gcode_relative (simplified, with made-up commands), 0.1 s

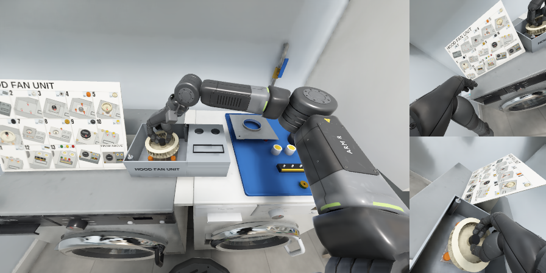R 534 -22 88, -1 0 -100, 49 87 0, 20, tips 14 30 124, 24 65 125, 6 65 125, -10 40 65, -21 39 58. L 332 422 204, 0 0 -100, -100 9 0, 96, tips 15 12 123, 21 -106 124, 4 -106 125, -13 -107 122, -28 -104 102. Base. Head -20 35. Camera 143 -28 444, 68 -28 -67, -34 -94 5

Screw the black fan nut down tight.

T1 G91 G1 X-0.7 Y0.2 Z-0.3 A-0.2 B-0.1 C-9.1 S4.2
T2 G91 G1 X-0.3 Y0.0 Z0.1
